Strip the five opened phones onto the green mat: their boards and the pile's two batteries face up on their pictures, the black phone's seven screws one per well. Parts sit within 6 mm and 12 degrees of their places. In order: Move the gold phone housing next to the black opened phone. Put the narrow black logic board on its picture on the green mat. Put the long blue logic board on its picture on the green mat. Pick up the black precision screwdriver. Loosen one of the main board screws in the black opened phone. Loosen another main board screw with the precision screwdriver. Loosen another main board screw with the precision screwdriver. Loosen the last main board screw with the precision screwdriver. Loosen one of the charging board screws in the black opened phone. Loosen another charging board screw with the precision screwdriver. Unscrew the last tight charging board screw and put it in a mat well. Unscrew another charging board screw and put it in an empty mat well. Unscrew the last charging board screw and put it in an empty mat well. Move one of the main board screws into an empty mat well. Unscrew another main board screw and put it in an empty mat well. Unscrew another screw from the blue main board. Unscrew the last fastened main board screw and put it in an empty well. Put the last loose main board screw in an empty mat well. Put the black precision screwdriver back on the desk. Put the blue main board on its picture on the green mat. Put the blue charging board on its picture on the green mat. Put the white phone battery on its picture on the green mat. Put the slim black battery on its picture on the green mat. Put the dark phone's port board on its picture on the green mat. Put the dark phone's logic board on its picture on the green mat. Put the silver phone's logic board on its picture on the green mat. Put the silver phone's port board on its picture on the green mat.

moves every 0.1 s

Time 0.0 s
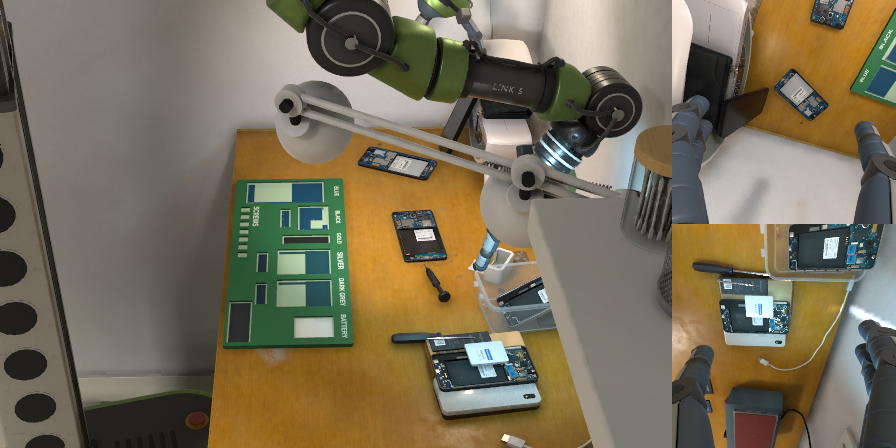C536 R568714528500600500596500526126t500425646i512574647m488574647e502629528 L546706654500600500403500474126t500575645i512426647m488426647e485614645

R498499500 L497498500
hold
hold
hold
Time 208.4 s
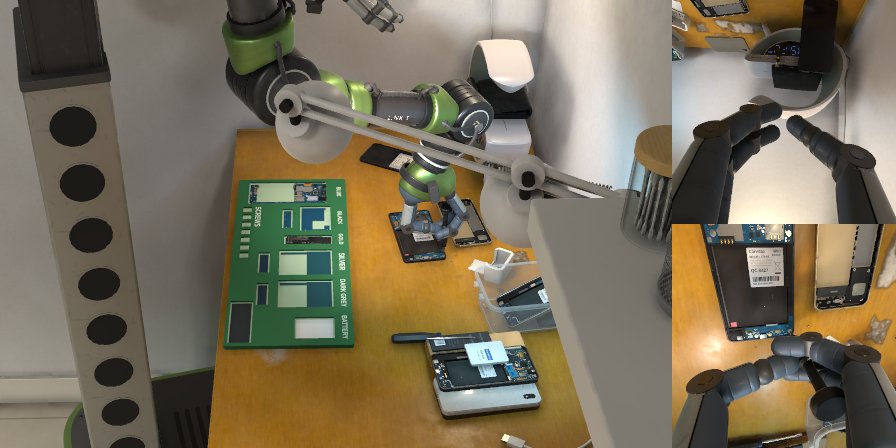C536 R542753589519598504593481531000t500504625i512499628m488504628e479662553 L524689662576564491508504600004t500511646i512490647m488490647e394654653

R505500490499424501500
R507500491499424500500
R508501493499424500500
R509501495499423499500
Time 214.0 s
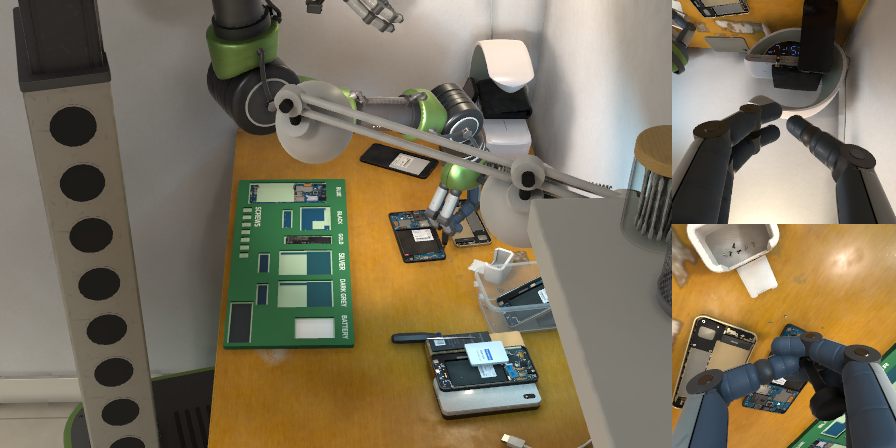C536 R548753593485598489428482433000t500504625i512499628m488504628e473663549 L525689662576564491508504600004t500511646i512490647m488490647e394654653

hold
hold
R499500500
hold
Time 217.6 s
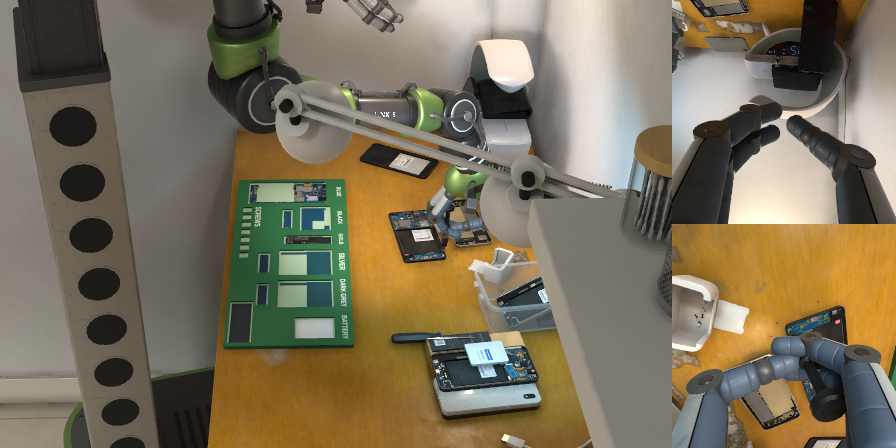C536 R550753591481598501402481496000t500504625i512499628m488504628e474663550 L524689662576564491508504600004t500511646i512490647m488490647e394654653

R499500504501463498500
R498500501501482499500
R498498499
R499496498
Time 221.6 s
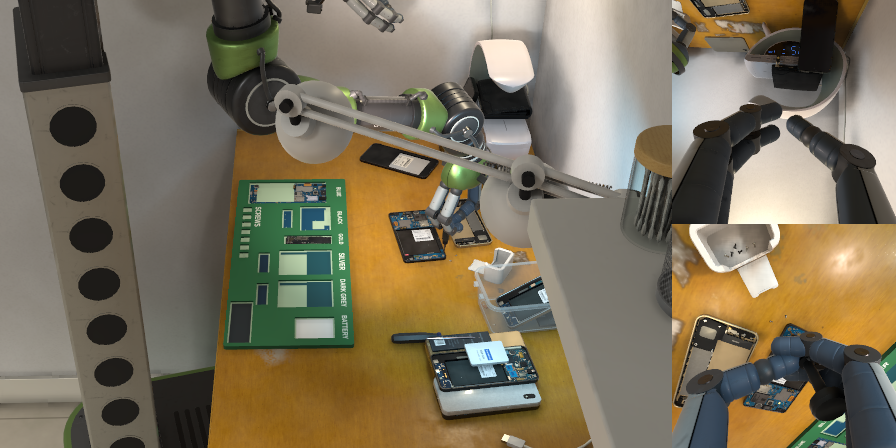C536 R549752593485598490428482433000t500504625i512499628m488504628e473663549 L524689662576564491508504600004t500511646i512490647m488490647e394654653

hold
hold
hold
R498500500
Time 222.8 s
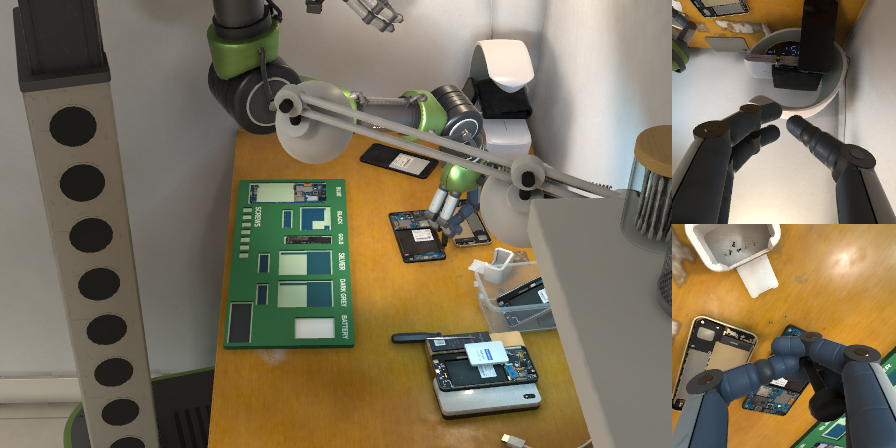C536 R548753593485598489428482433000t500504625i512499628m488504628e474663550 L524689662576564491508504600004t500511646i512490647m488490647e394654653

R494500504500457500500
R492501505500437500500
R490501504501429500500
R489500502501425500500
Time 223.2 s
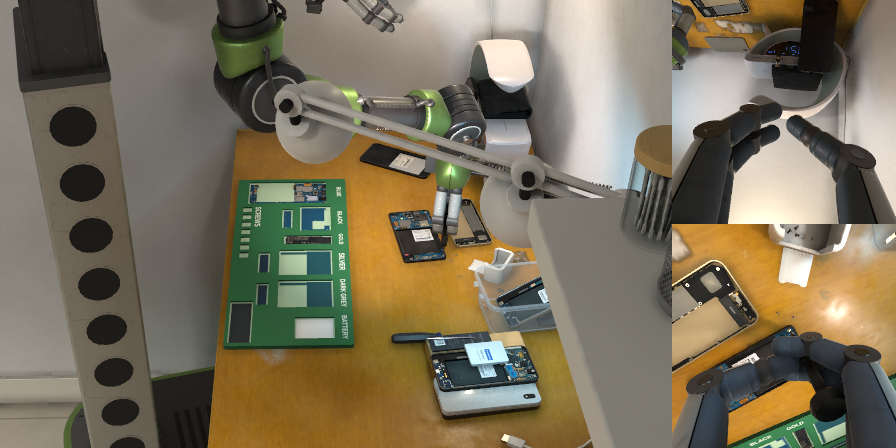C536 R546753594496598481489481403000t500504625i512499628m488504628e475662550 L524689662576564491508504600004t500511646i512490647m488490647e394654653

R488500499501424501500
R489500497501424501500
R490500494501424501500
R491500492500423501500
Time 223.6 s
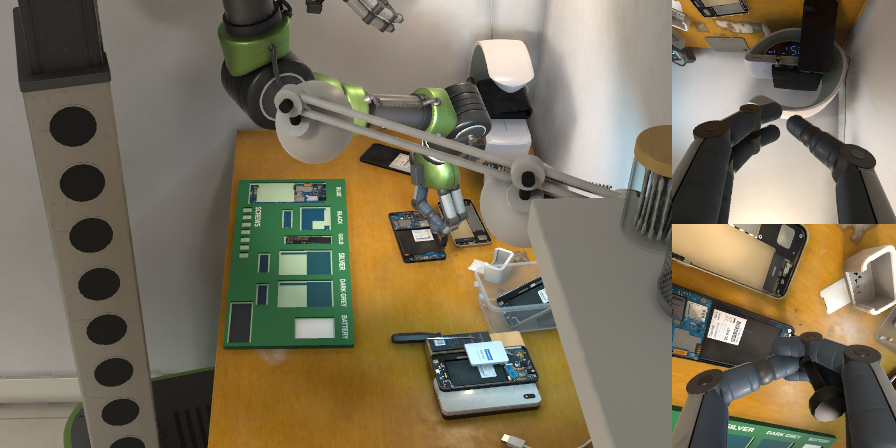C536 R543753593512598485569481430000t500504625i512499628m488504628e478662552 L524689662576564491508504600004t500511646i512490647m488490647e394654653

R492500490500423501500
R494500489499423501500
R497500488499424501500
R500500488499424501500
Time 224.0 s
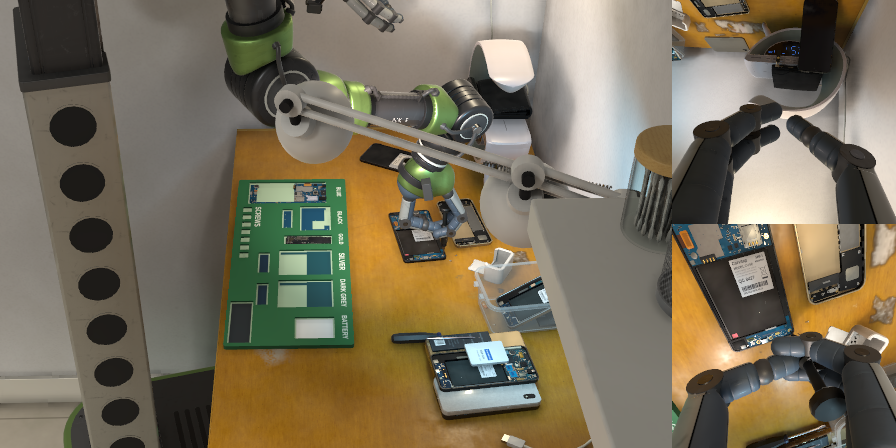C536 R542753590520598500598481510000t500504625i512499628m488504628e479662553 L524689662576564491508504600004t500511646i512490647m488490647e394654653

R502500489499424501500
R504500490499424501500
R506500492499424501500
R508500493499424500500
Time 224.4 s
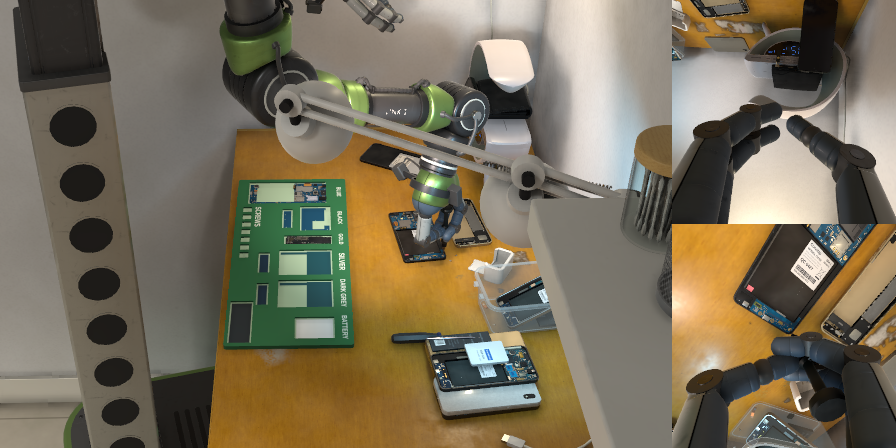C536 R544753587512598515553481582000t500504625i512499628m488504628e478662553 L524689662576564491508504600004t500511646i512490647m488490647e394654653

R509500495499424500500
R510500497499424500500
R510500501499424500500
R510500503499424499500
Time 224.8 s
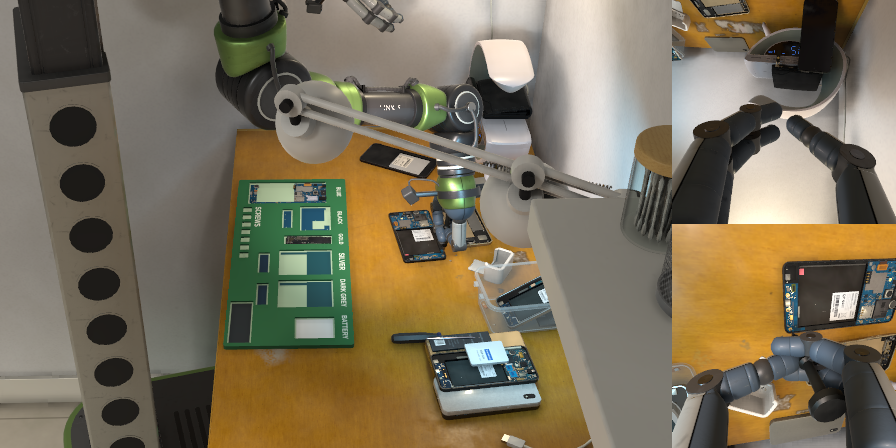C536 R547753587496598519469481593000t500504625i512499628m488504628e476662552 L524689662576564491508504600004t500511646i512490647m488490647e394654653

R508500505500424499500
R507500506500424499500
R505500508500424499500
R504500509500427499500
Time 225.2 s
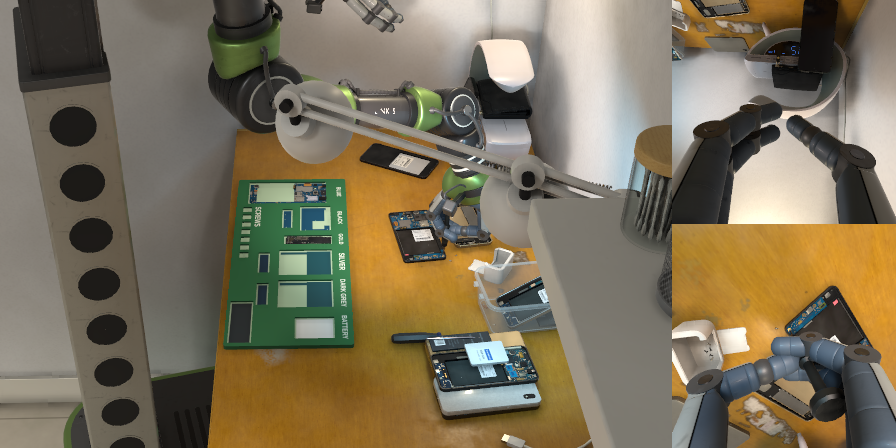C536 R549753589483598509408481534000t500504625i512499628m488504628e474662550 L524689662576564491508504600004t500511646i512490647m488490647e394654653

R502500509500431499500
R500500508500442499500
R498500504500463498500
R498500501500482499500
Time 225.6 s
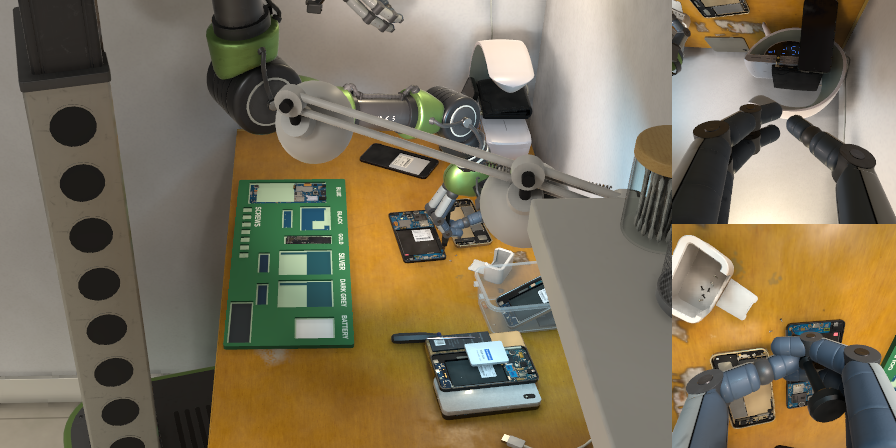C536 R549753592482598497405482475000t500504625i512499628m488504628e473663550 L524689662576564491508504600004t500511646i512490647m488490647e394654653

R498498499
R498496499
R499493499
R499492499
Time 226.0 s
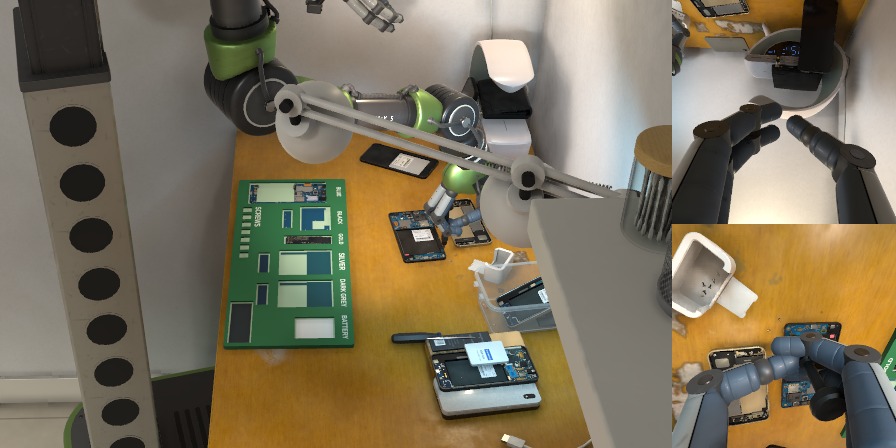C536 R549752591482598497406482473000t500504625i512499628m488504628e472663549 L525689662576564491508504600004t500511646i512490647m488490647e394654653

hold
hold
R499499500
hold
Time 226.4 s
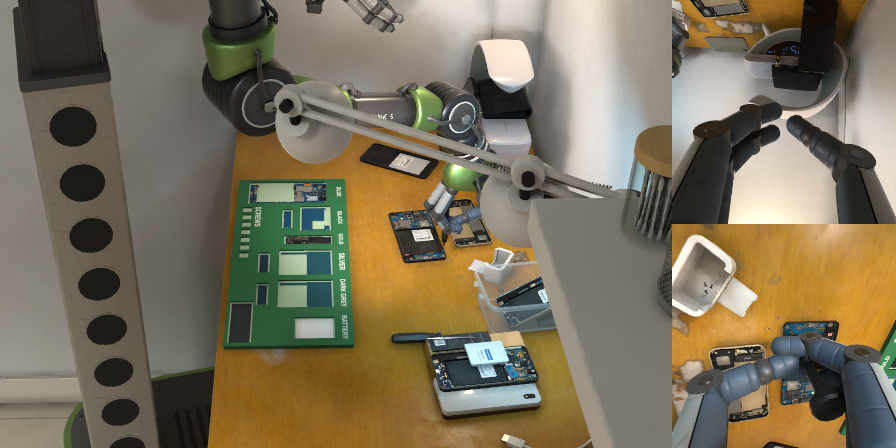C536 R549751591482598497405482473000t500504625i512499628m488504628e472663549 L524689662576564491508504600004t500511646i512490647m488490647e394654653

hold
R500500497500522500500
R500502494500543500500
R499502491500563500500
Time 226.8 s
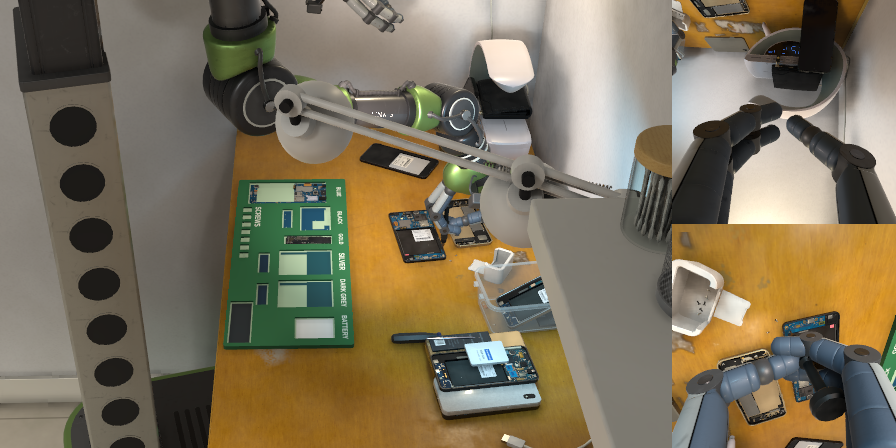C536 R549752590481598502402481501000t500504625i512499628m488504628e472663549 L524689662576564491508504600004t500511646i512490647m488490647e394654653

R498501491500570499500
R496499491500575499500
R494499492500576499500
R493499493499577499500
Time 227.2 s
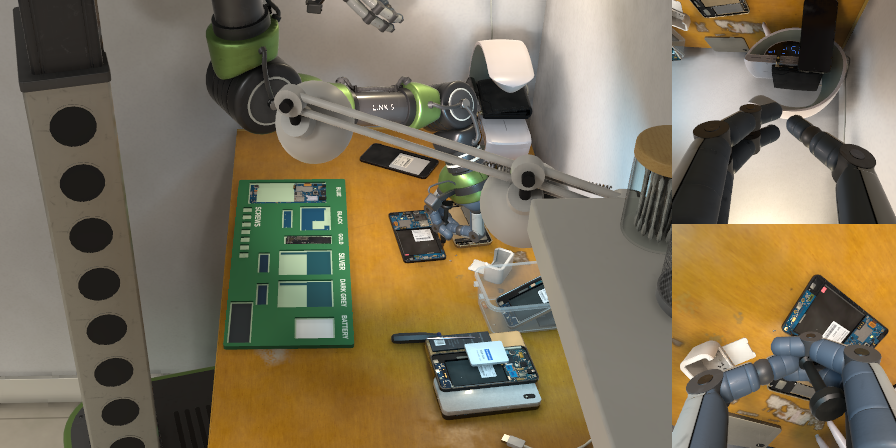C536 R548752588490598516437481575000t500504625i512499628m488504628e473663550 L524689662576564491508504600004t500511646i512490647m488490647e394654653

R492500495499576500500
R491500497499576500500
R490499499500576500500
R489499501499576500500
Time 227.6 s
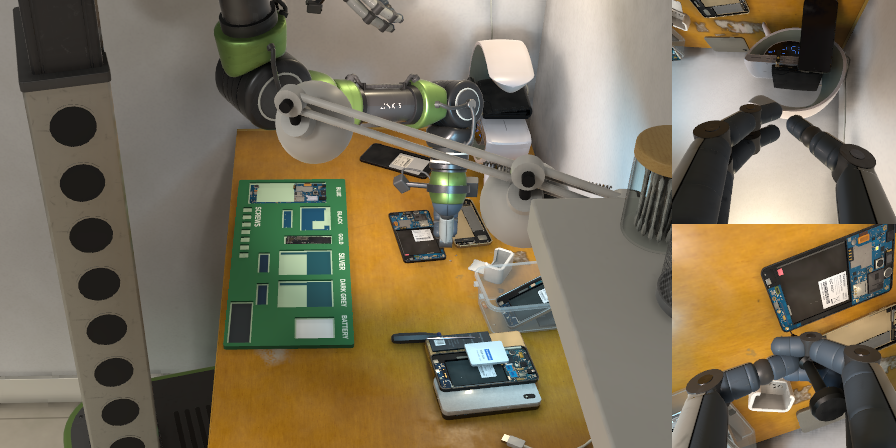C536 R545752587506598518520481596000t500504625i512499628m488504628e476662552 L525689662576564491508504600004t500511646i512490647m488490647e394654653

R490499503500576501500
R492499505500576501500
R493499507500576501500
R495500508500576501500
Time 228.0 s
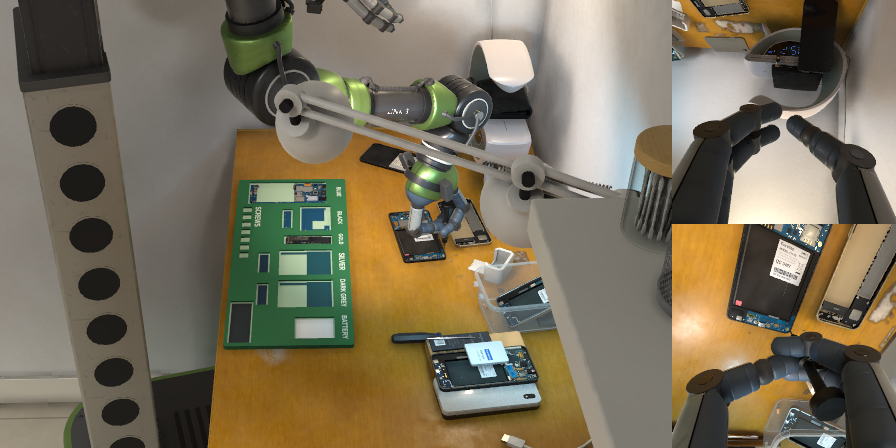C536 R543752589518598506587481545000t500504625i512499628m488504628e479662553 L524689662576564491508504600004t500511646i512490647m488490647e394654653

R497500509500576500500
R499499509500576500500
R501499509500576500500
R502499508501576500500
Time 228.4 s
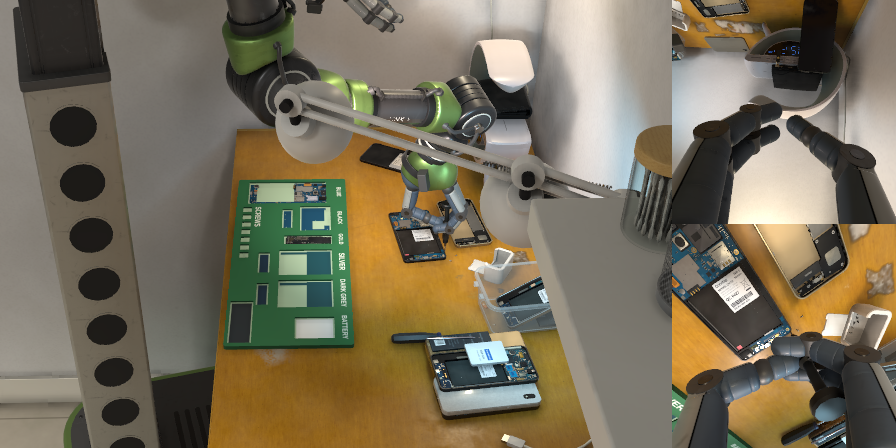C536 R543752592516598490590481461000t500504625i512499628m488504628e479662553 L525689662576564491508504600004t500511646i512490647m488490647e394654653

R504499507501576500500
R506499505501577500500
R507499503501577500500
R508499501501576500500
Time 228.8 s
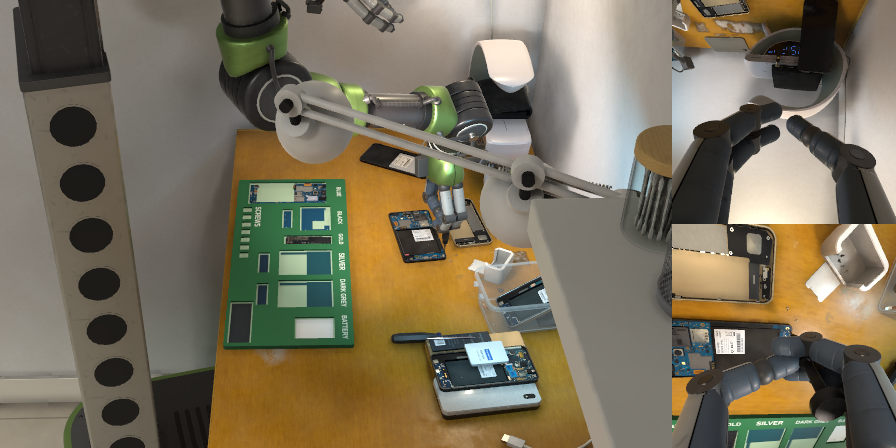C536 R545752594502598481525481405000t500504625i512499628m488504628e477662551 L525689662576564491508504600004t500511646i512490647m488490647e394654653

R508499500501576499500
R508500499500573499500
R507500497500570499500
R506499497501558499500
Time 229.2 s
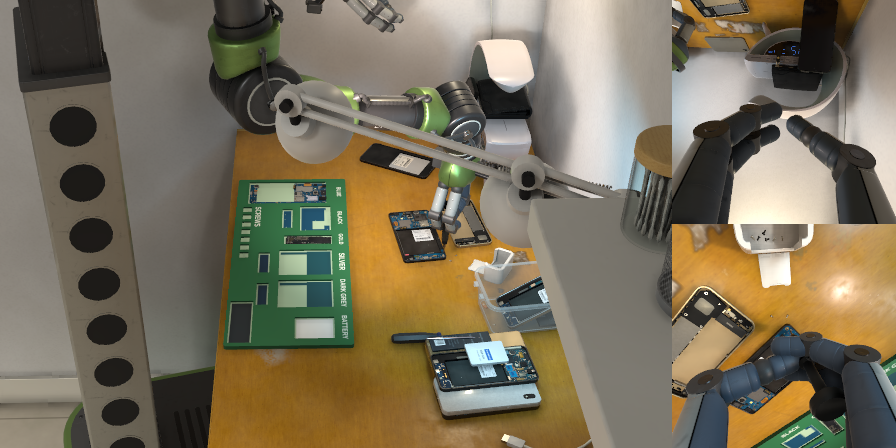C536 R548752593487598485445481419000t500504625i512499628m488504628e474663550 L524689662576564491508504600004t500511646i512490647m488490647e394654653

R503500498501537499500
R500501499
R499502500
hold
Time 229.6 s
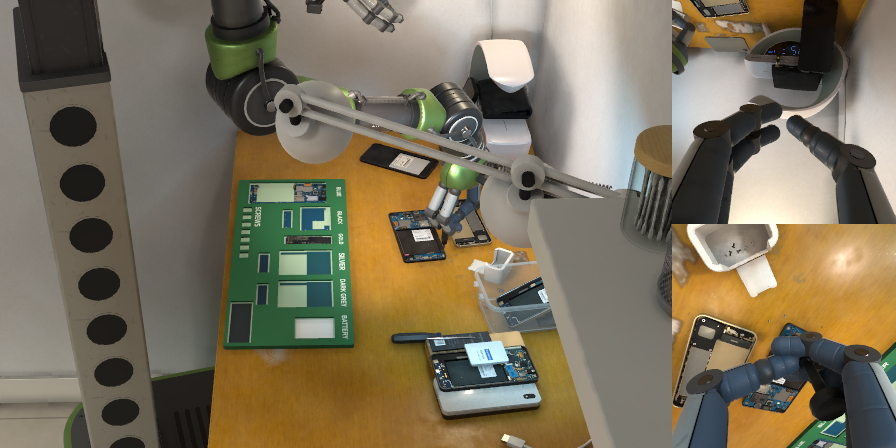C536 R548752593485598489428482433000t500504625i512499628m488504628e473663549 L524689662576564491508504600004t500511646i512490647m488490647e394654653

R499501500
hold
hold
hold
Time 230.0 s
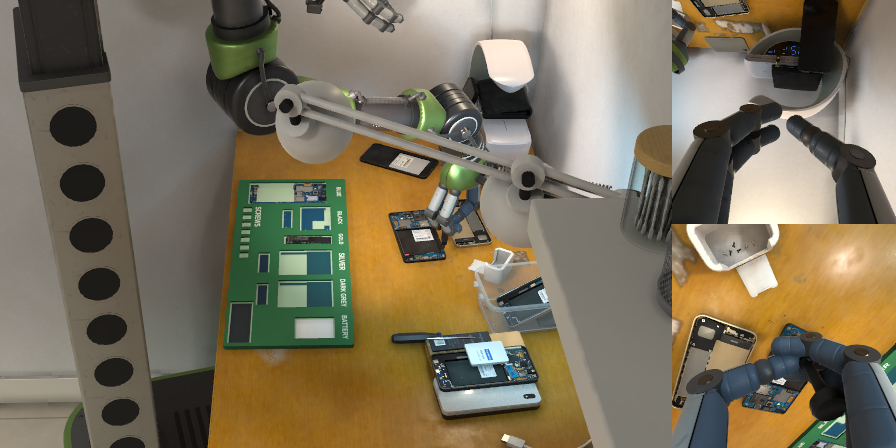C536 R548753593485598489428482433000t500504625i512499628m488504628e473663549 L524689662576564491508504600004t500511646i512490647m488490647e394654653

R499500499
hold
R500502499
R500503499
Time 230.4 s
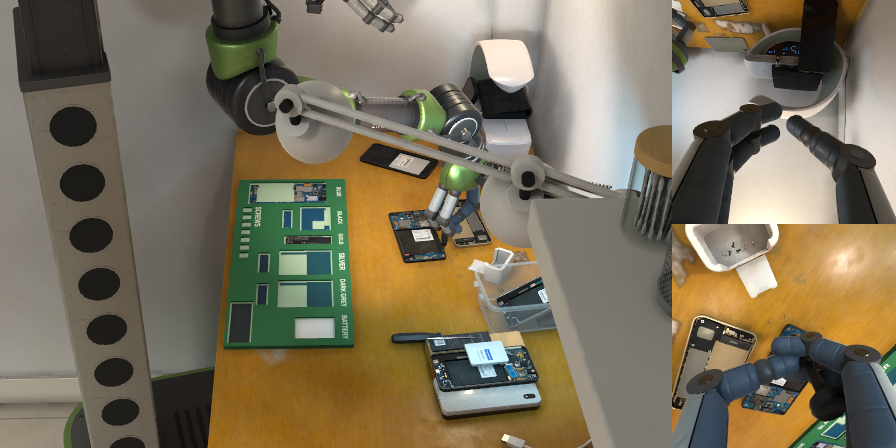C536 R548753593485598489428482433000t500504625i512499628m488504628e473663549 L524689662576564491508504600004t500511646i512490647m488490647e394654653

hold
hold
hold
hold
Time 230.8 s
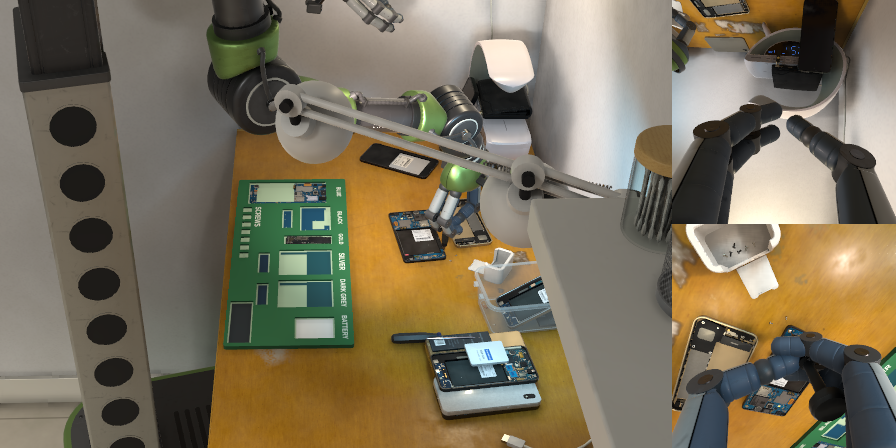C536 R549753593485598489428482433000t500504625i512499628m488504628e473663549 L524689662576564491508504600004t500511646i512490647m488490647e394654653

R496501502500478500500
R494501504500457500500
R492501506500437500500
R490501504501429500500
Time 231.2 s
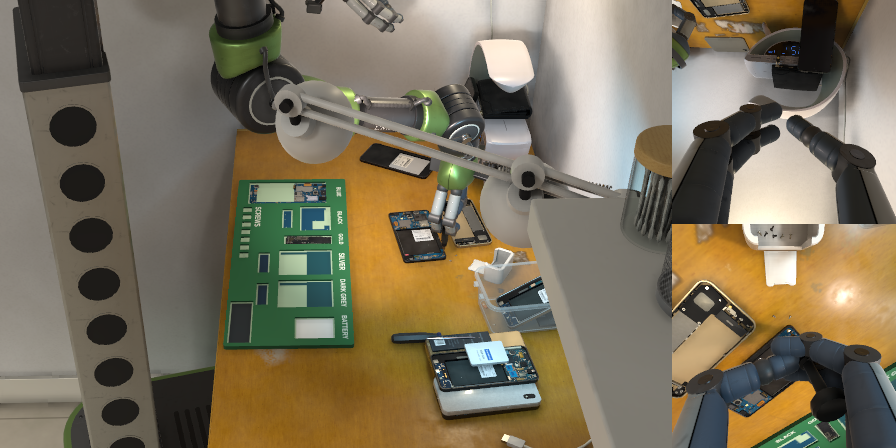C536 R547753594492598483467481407000t500504625i512499628m488504628e474662550 L524689662576564491508504600004t500511646i512490647m488490647e394654653

R489500503501425501500
R488500500501424501500
R489500497501423501500
R489501494501423501500
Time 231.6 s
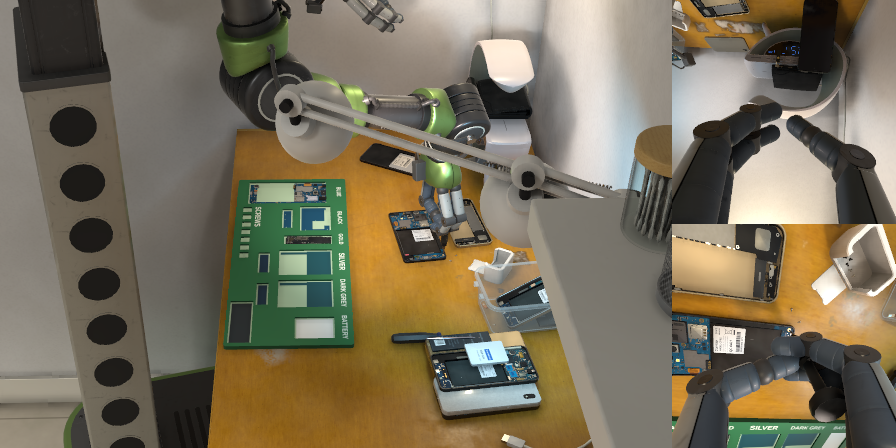C536 R544753594508598483551481416000t500504625i512499628m488504628e477662551 L524689662576564491508504600004t500511646i512490647m488490647e394654653

R491501492501423501500
R492501491500423501500
R494500489500423501500
R496500489499423501500
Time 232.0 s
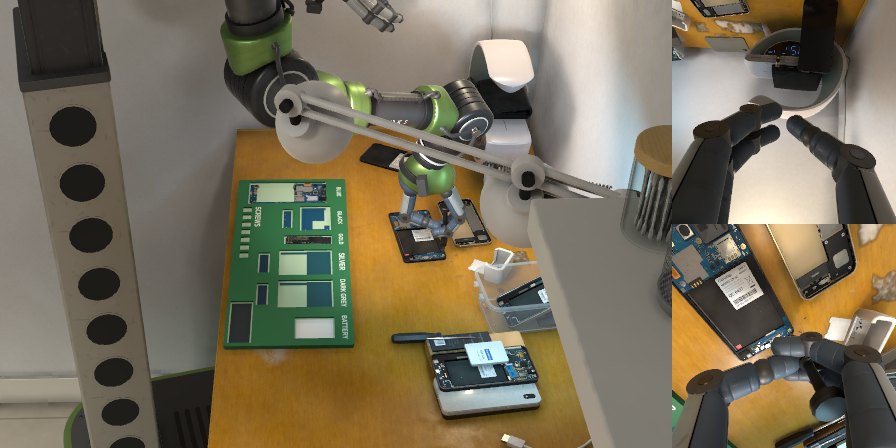C536 R542753591519598496597481488000t500504625i512499628m488504628e479662552 L524689662576564491508504600004t500511646i512490647m488490647e394654653

R499500488499424501500
R502501489499424501500
R505500489499424501500
R506500491498423501500
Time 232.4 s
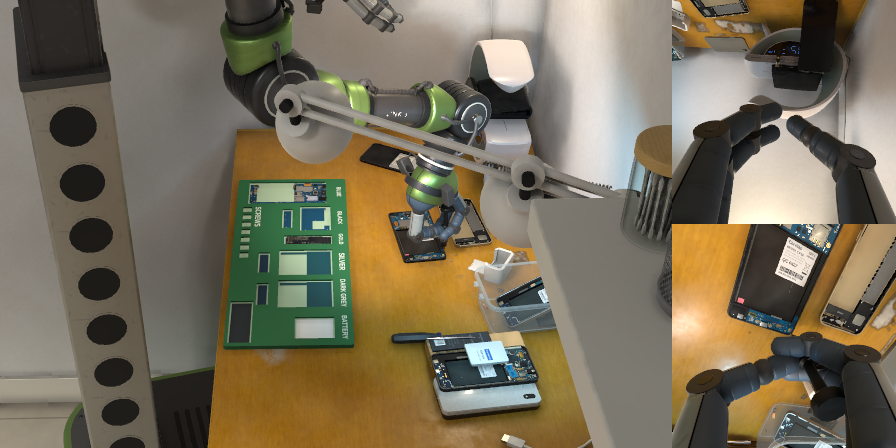C536 R543753588515598512571481568000t500504625i512499628m488504628e479662553 L524689662576564491508504600004t500511646i512490647m488490647e394654653

R508500493498423500500
R509501495499423500500
R510501497499423499500
R510500499499423499500
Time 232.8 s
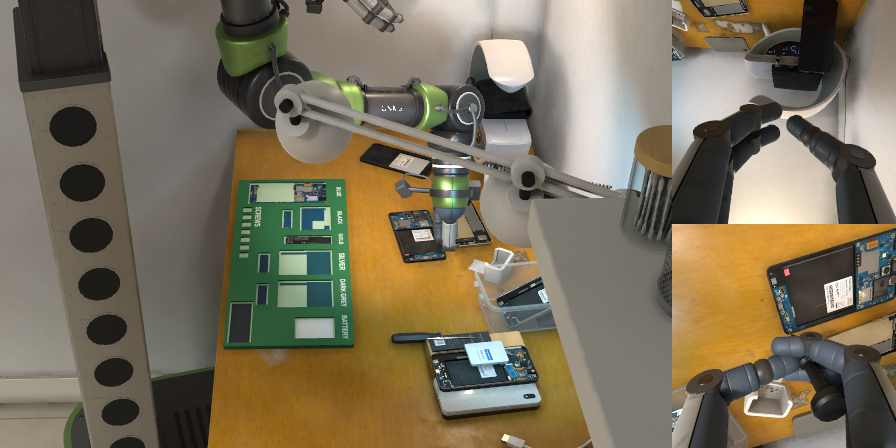C536 R546753587500598519491481598000t500504625i512499628m488504628e477662552 L524689662576564491508504600004t500511646i512490647m488490647e394654653

R510500502499423499500
R509500504499423499500
R508500506500423499500
R506501508500424499500
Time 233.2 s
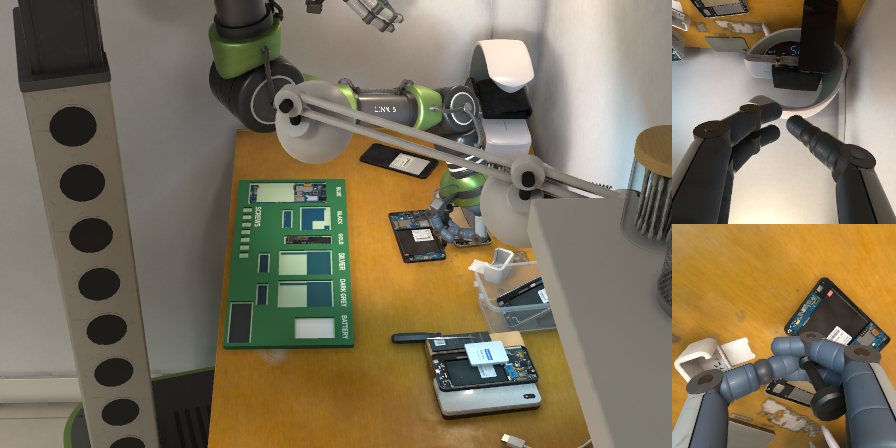C536 R549753588485598512418481554000t500504625i512499628m488504628e474662550 L524689662576564491508504600004t500511646i512490647m488490647e394654653

R504500509500427499500
R502500509500431499500
R501500508501442499500
R500500505501463499500
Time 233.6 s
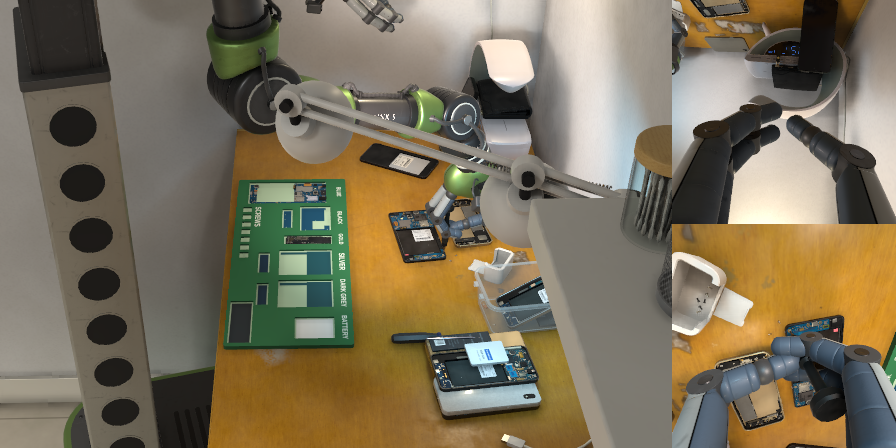C536 R549753591481598498404481482000t500504625i512499628m488504628e473663550 L524689662576564491508504600004t500511646i512490647m488490647e394654653

R498500501
R498498499501495499500
R498496498
R499493499
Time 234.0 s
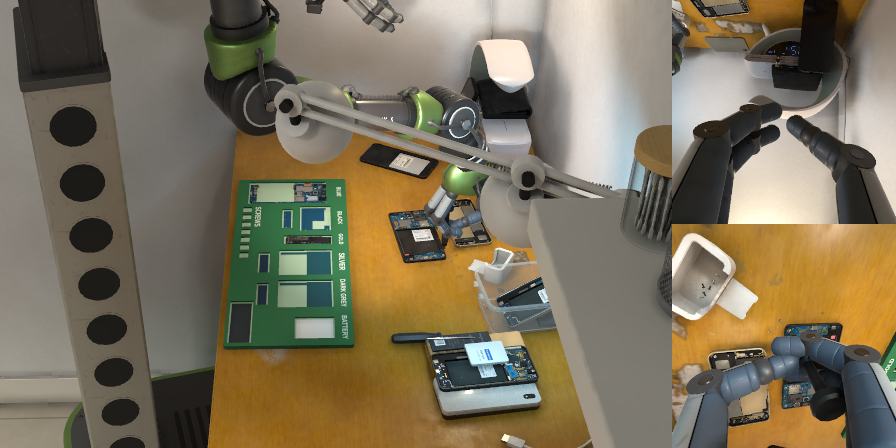C536 R549753591482598498405482473000t500504625i512499628m488504628e472663549 L524689662576564491508504600004t500511646i512490647m488490647e394654653

R499492500
hold
hold
hold
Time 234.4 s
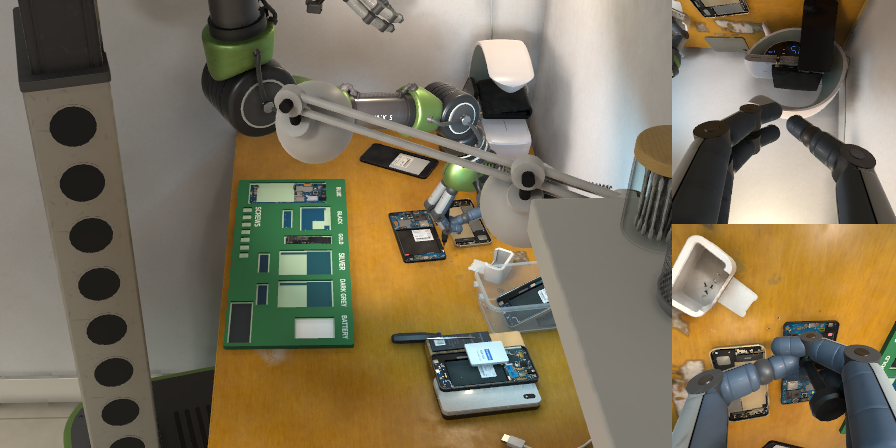C536 R549751591482598498405482473000t500504625i512499628m488504628e472663549 L524689662576564491508504600004t500511646i512490647m488490647e394654653

R499494499
R495490500499500500500
R479489501496503498500
R460492503492506496500
